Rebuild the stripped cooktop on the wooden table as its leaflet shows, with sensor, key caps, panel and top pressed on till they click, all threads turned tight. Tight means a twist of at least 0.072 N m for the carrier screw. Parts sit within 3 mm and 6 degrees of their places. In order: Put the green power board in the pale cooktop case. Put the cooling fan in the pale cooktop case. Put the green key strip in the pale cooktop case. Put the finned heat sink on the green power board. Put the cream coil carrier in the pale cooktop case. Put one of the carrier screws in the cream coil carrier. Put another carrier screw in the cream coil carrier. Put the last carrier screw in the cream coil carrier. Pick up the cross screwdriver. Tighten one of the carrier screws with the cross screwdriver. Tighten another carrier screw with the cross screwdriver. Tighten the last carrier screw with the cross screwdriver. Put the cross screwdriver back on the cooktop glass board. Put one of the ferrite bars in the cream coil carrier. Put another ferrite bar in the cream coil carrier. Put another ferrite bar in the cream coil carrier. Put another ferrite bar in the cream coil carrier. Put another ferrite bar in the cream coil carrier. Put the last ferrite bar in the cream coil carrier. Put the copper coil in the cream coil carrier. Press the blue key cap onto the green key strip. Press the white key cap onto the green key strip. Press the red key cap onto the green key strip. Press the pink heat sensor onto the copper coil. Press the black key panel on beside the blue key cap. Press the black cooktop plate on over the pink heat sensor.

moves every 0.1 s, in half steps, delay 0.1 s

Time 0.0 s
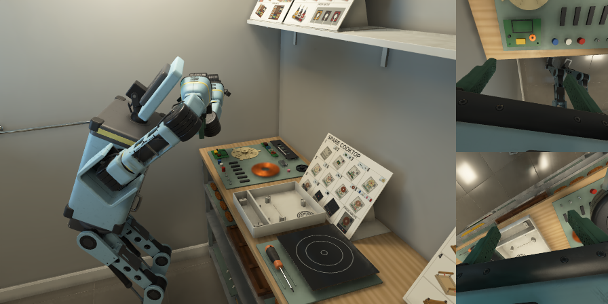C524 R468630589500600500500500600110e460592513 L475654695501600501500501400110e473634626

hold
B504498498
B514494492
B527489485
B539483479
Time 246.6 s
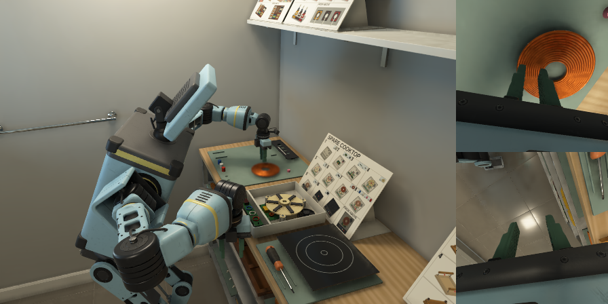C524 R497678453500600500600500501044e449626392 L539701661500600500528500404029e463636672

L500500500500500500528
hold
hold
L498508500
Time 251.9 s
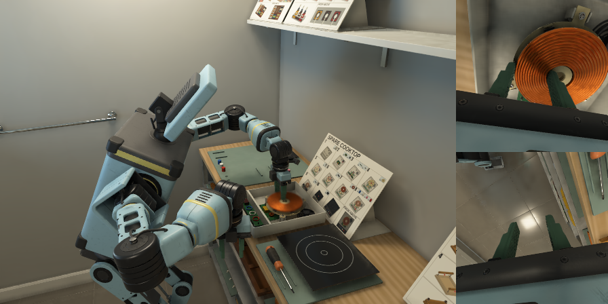C524 R497678453500600500600500501044e449626392 L549701571501600501528501404053e503630631

hold
L500502500500498500510
L500502500500498500508
L500502500500500500500
hold
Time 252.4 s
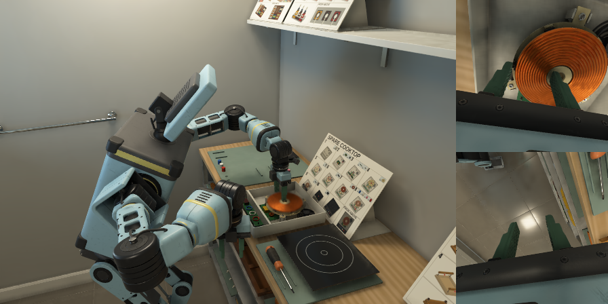C524 R497678453500600500600500501044e449626392 L549701571501600501529500404061e503630631

L498488504
L494462508
L480454529
L460474562e462480562
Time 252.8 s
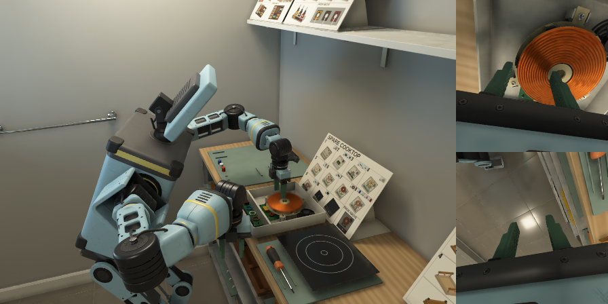C524 R497678453500600500600500501044e449626392 L548697572501600501529500404061e502628632

L445492585e447488583
L441498593e435500586
L440500595e429506584
L441502593e423510580
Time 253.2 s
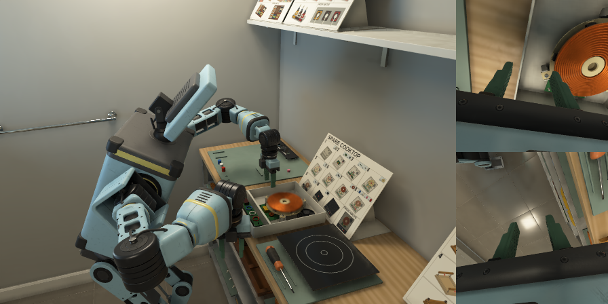C524 R497678453500600500600500501044e449626392 L537694589501600500529500404061e491626649

L441500591e418516575
L441498593e412516567
L440500595
L441500593
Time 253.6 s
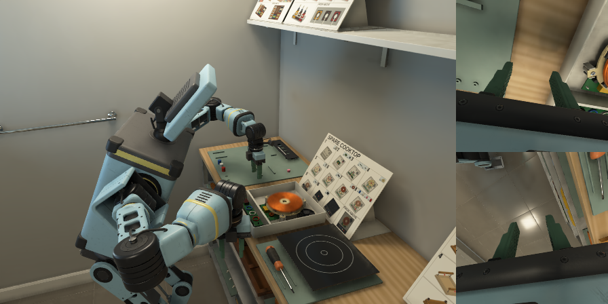C524 R497678453500600500600500501044e449626392 L524694609501600500529500404061e472629666

L441500593
L441500593
L441500593
L441500593
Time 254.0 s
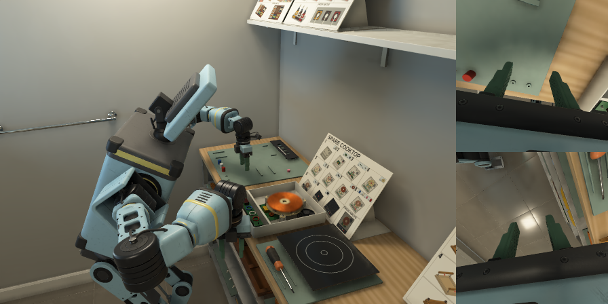C524 R497678453500600500600500501044e449626392 L511694630501600500529500404061e449636677

L441500593
L441500591e404546500
L441500593
L441500593
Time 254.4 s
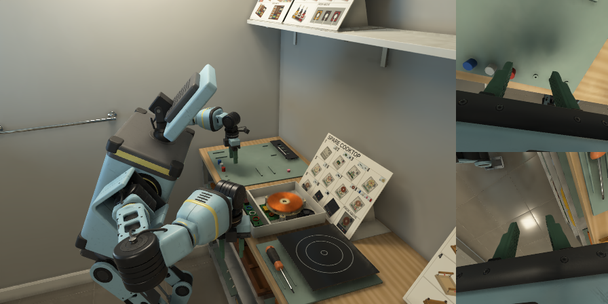C524 R497678453500600500600500501044e449626392 L497694650501600500529499404061e426646679

L441502591502500502500
L445504587
L456514572
L474530541
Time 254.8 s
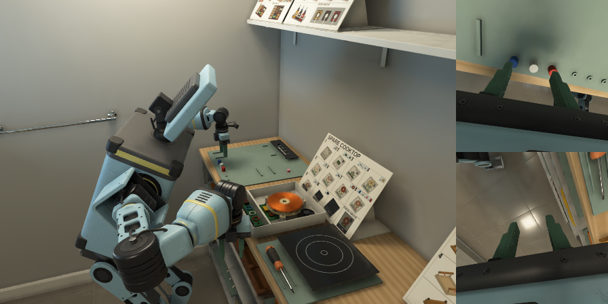C524 R497678453500600500600500501044e449626392 L485694670501600500528499404061e408653676

L491532516
L498516506
hold
hold
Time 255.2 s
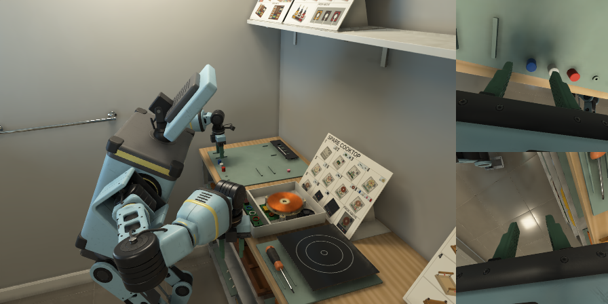C524 R497678453500600500600500501044e449626392 L481699676500600500528500404061e404653675

hold
L496514496500500502471
L492528496
L494532498
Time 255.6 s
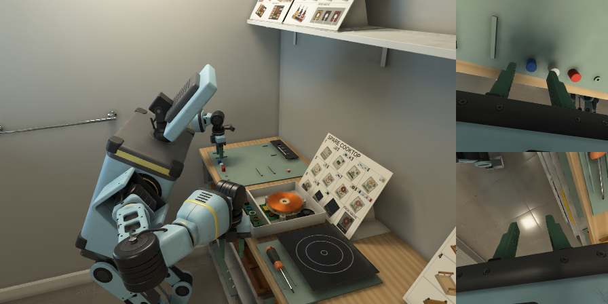C524 R497678453500600500600500501044e449626392 L480701675500600500529500404044e404653675

L498530500498500500500
L500530500
L500526500
L500516500
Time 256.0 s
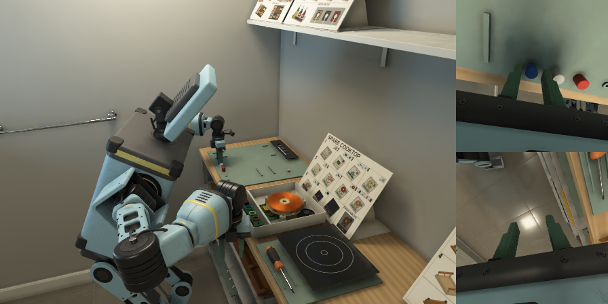C524 R497678453500600500600500501044e449626392 L480708675499600499529499404032e403653675

hold
hold
hold
L500500500500500500468
hold
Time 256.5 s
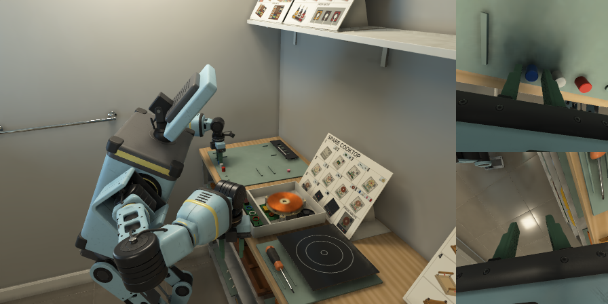C524 R497678453500600500600500501044e449626392 L480710675499600499529499404032e403653675

hold
hold
L500484500
L500458498
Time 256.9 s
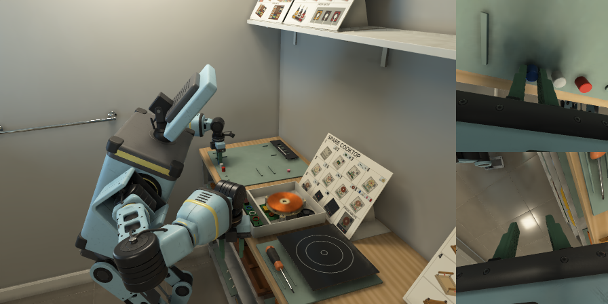C524 R497678453500600500600500501044e449626392 L480709675499600499529499404018e403653675

L503436488e506498502
L507424474e516500505
L515436449e525492509
L523466419e537486512
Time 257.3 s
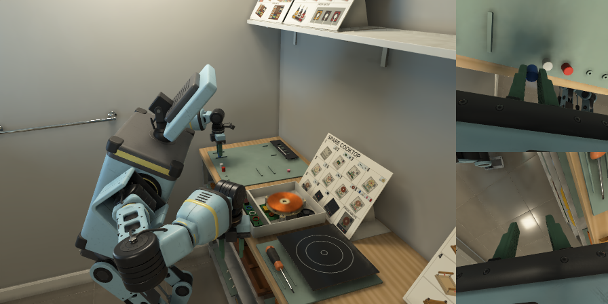C524 R497678453500600500600500501044e449626392 L481695671500600499529499404018e404653675

L528488401e551486513
L530496396e559480513
L530502396e569476512
L530502396
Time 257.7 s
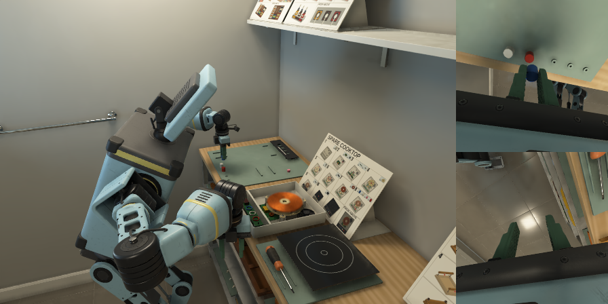C524 R497678453500600500600500501044e449626392 L487692649499600500529500404018e415649678

L528500393
L530500394
L530500394
L530502394
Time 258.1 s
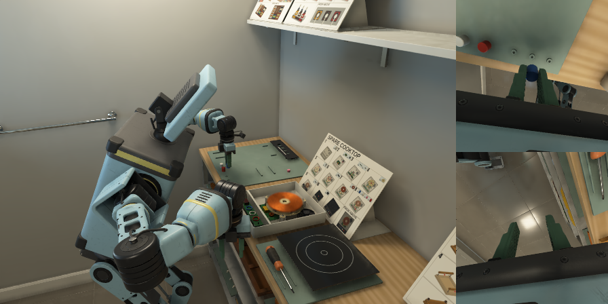C524 R497678453500600500600500501044e449626392 L493692626499600500529501404018e435641679

L530502394e620460469
L530500394e617460457
L530500394e615462445
L530502396e610470436
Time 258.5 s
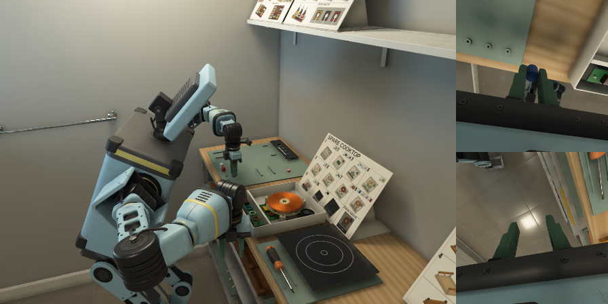C524 R497678453500600500600500501044e449625392 L500692603499600501529501404018e461633672

L530500396e605472424
L530500396e595476419
L530500396e587482411
L528500395e577488408
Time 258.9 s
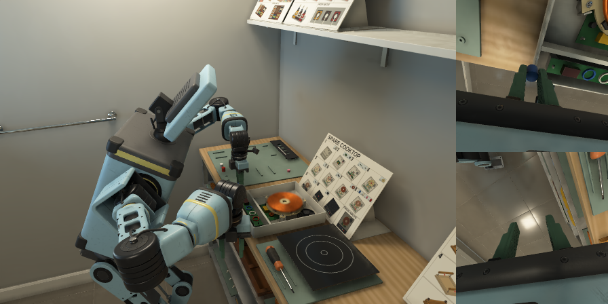C524 R497678453500600500600500501044e449626392 L506692580499600501529501404018e485626656

L530498396e568488406
L528502399
L523510417
L515526447
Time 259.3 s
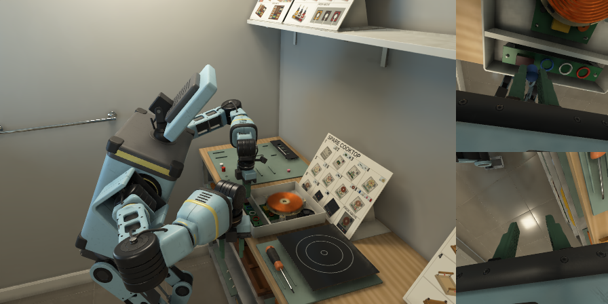C524 R497678453500600500600500501044e449626392 L513692557499600501529501404018e500624635

L507526476
L502514494
hold
L500500500
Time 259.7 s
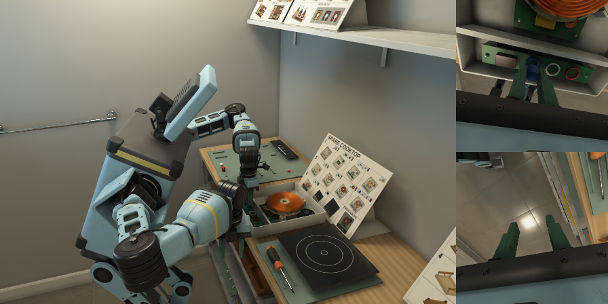C524 R497678453500600500600500501044e449626392 L514696553500600500529500404018e504627627

hold
L500506500
L502518500
L502522500502500502500
hold
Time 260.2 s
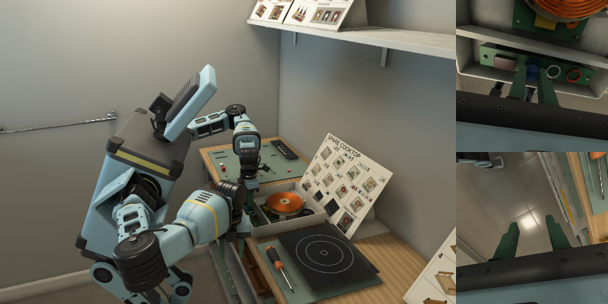C524 R497678453500600500600500501044e449626392 L514699552499600501529501404018e504628627

hold
hold
L500502502500500498500
L500502502498500498500
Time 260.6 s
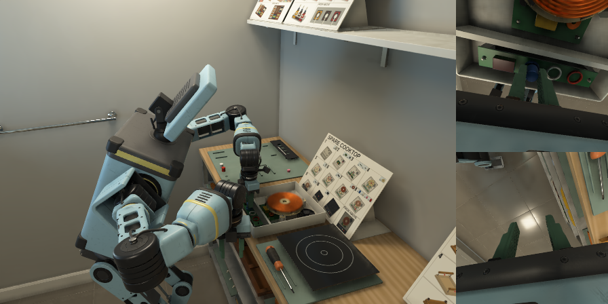C524 R497678453500600500600500501044e449626392 L514700552499600501529501404018e505629626

L500504500
L500508500
L500512500
L500512500
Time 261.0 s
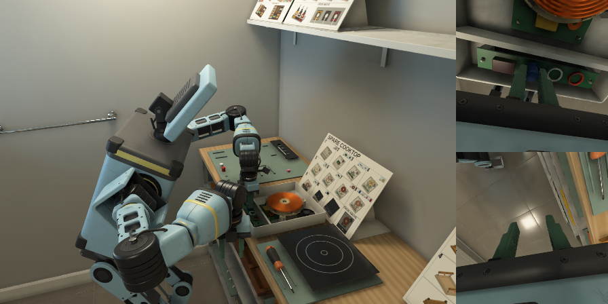C524 R497678453500600500600500501044e449626392 L514701553500600500529500404018e505629627

L500512500
L500516500
L500516500
hold
L500510500
L500504500
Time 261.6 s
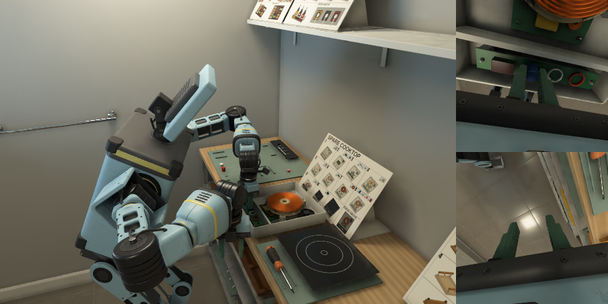C524 R497678453500600500600500501044e449626392 L514701553500600500529500404018e505630627

L500498500e500494496
L500494500e498486500
Le498490502
hold
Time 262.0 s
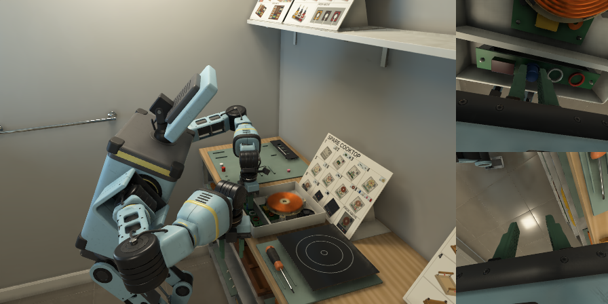C524 R497678453500600500600500501044e449626392 L514701553499600500529501404018e505629627

hold
hold
hold
L500502500
L500506500
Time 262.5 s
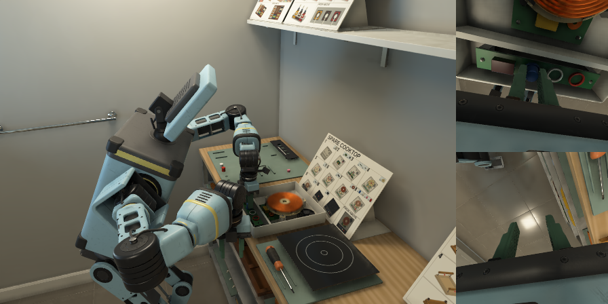C524 R497678453500600500600500501044e449626392 L514701553500600500529500404018e504628627

L500506500
hold
hold
L500502500500500500510
hold
